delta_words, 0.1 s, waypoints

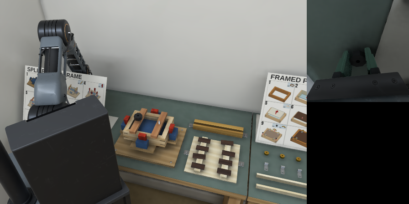R -373 857 1116, 0 100 0, -6 0 -100, 33. Base. Camera 882, -3 61 79, 100 4 0

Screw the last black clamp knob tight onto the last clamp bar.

R right 117 up 50 near 5 ccw 43 close 32 B500500499
